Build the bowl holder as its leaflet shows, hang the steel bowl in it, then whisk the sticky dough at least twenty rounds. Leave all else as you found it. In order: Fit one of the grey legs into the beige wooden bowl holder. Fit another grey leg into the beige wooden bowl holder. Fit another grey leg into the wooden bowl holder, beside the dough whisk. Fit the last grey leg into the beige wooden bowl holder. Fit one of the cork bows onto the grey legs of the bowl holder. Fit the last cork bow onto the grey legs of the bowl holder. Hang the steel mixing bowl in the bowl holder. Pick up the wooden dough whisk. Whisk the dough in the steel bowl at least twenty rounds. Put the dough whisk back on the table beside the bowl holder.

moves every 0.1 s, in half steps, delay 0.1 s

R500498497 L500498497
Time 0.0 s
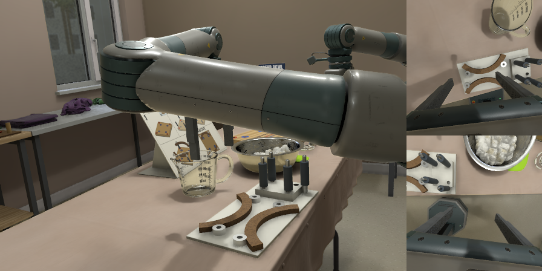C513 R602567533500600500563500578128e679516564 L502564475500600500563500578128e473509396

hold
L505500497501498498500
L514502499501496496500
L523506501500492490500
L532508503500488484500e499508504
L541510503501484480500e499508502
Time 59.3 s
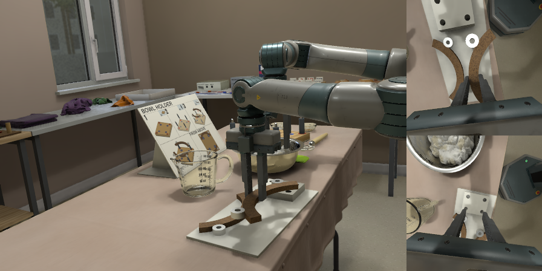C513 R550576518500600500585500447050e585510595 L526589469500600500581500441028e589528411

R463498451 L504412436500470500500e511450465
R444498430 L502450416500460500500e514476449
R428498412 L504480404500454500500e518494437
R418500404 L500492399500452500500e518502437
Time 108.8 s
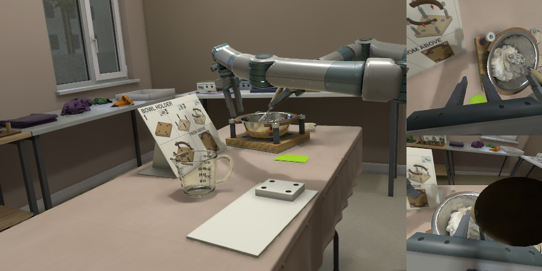C513 R582568679441558556570501572024e692514686 L532570646518597518569474567042e551520556

R572488404
R520500384
R458510400
R413516433
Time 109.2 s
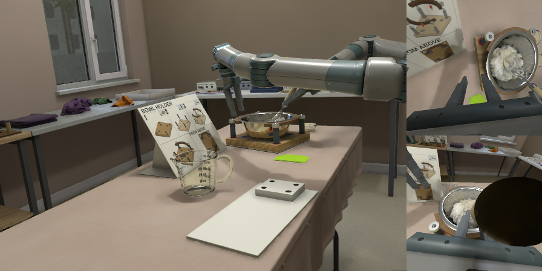C513 R589567664442557558571500571024e686511684 L532570646518597518569474567042e551520556

R390516492
R392512546
R430506590
R480496613
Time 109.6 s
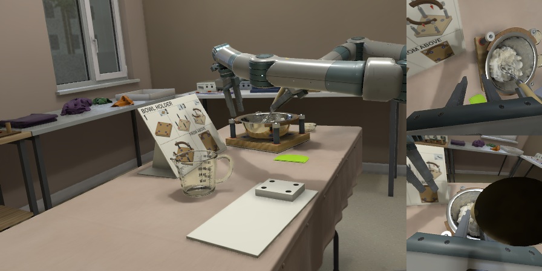C513 R572569667444559557571499571024e677513680 L532570646518597518569474567042e551520556

R541494598
R588490563
R614484501
R610482448e549482512
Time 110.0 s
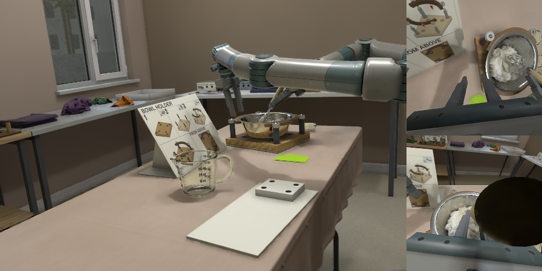C513 R582568679441558556570501572024e692514686 L532570646518597518569474567042e551520556

R569486404e488476493
R520500387
R457508402
R413516436
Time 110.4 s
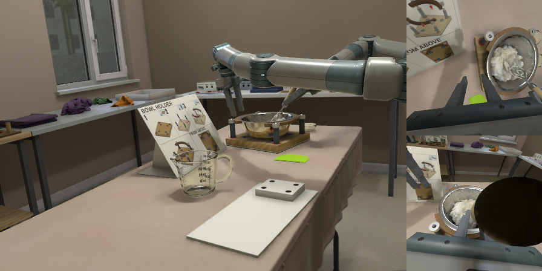C513 R589567664442557558571500571024e686511684 L532570646518597518569474567042e551520556

R390516492
R395514546
R430504590
R480496613
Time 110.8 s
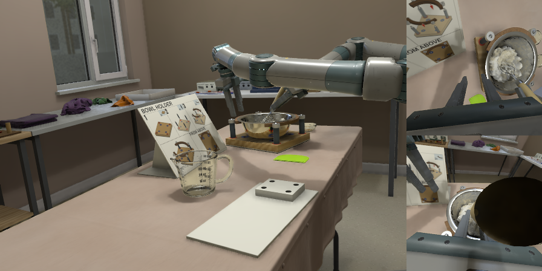C513 R572569667444559557571499571024e676513680 L532570646518597518569474567042e551520556

R541492601
R588490563
R614484501
R611482447e552478512
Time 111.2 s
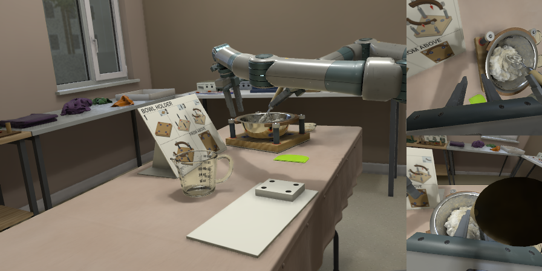C513 R582568679441558556569501572024e692514686 L532570647518597518569474567042e551520556

R572488404e486480491
R522500386e432484475
R457508402e394498462
R411516435e389506458
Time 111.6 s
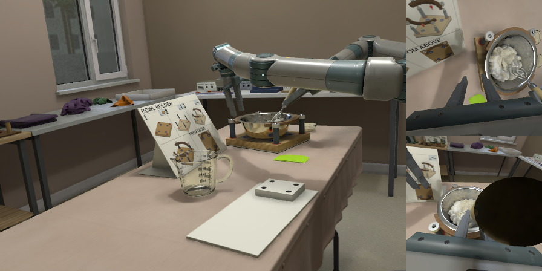C513 R589567664442557558571500571024e686511684 L532570646518597518569474567042e551520556

R390516492
R392514546
R430506590
R481498614
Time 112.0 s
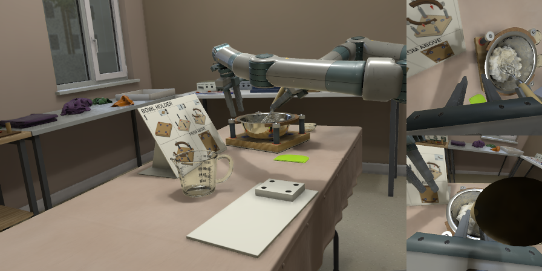C513 R572569667443559557571499571024e676513680 L532570646518597518569474567042e551520556

R541492601
R589490565
R614484501
R611480447
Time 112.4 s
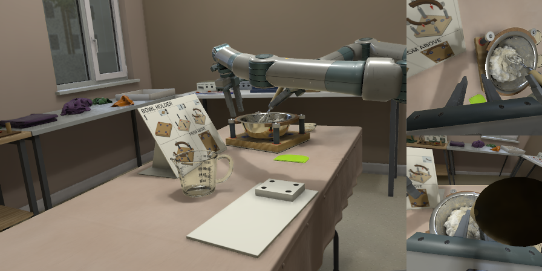C513 R582568679441558556570501572024e692514686 L532570647518597518569474567042e551520556

R570486402
R520498384
R457508402e394494462
R411516435e388502457
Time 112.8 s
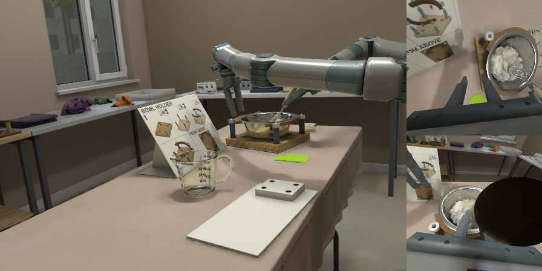C513 R589567664442558558571500571024e687512684 L532570646518597518569474567042e551520556

R390516492
R392512546
R430504590
R480498613
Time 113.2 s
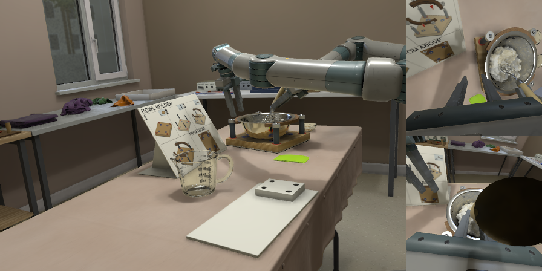C513 R572569667444559557571499571024e676513679 L532570646518597518569474567042e551520556

R542492600
R589492565
R612484502
R610480445
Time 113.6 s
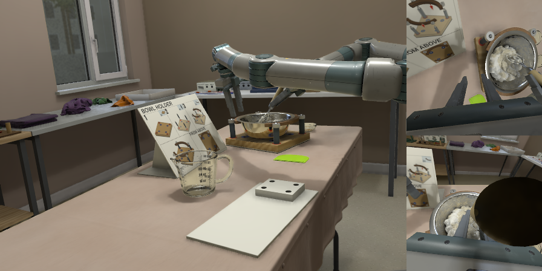C513 R582568679441558556570501572024e692514686 L532570647518597518569474567042e551520556

R570488402
R520500384
R457508402e394492462
R411516435
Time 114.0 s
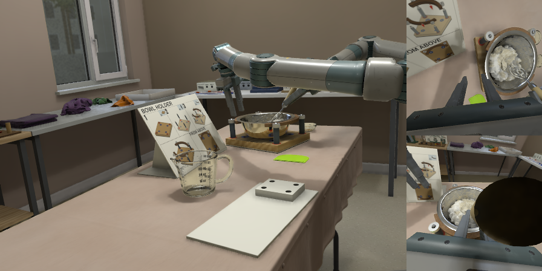C513 R589567664442557558571500571024e687512684 L532570646518597518569474567042e551520556

R388516491
R392514546
R430506590
R472498612
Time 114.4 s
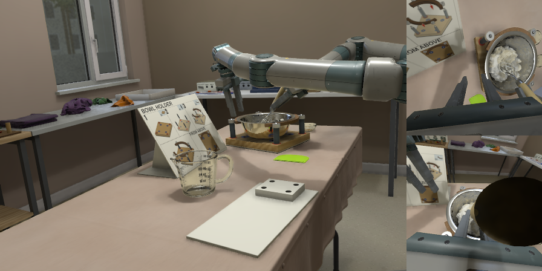C513 R572569667443559557571499571024e676513680 L532570646518597518569474567042e551520556

R500492591
R508494556
hold
R502496504
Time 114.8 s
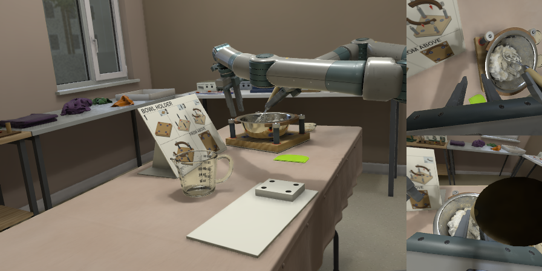C513 R572569679442559556570501571024e683514683 L532570647518597518569474567042e551520556

hold
hold
hold
R543496507
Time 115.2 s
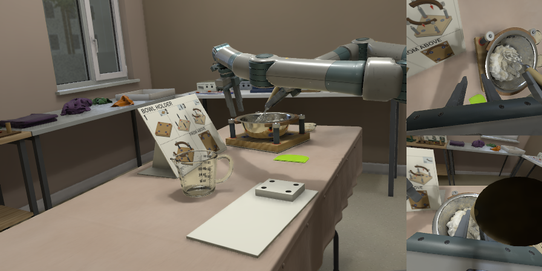C513 R572569679442559556570500571024e683514683 L532570646518597518569474567042e551520556

R583494509
R613490482
R610488443
R570490402
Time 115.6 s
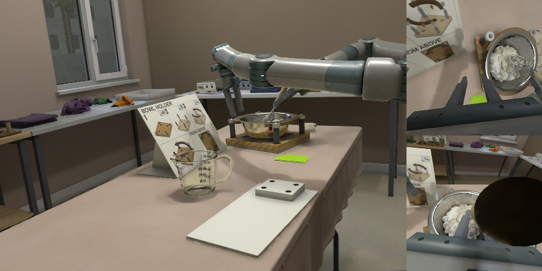C513 R586567677441558557570501572024e694514687 L532570647518597518569474567042e551520556

R520496384
R457500402e397488462
R411510435
R390514495
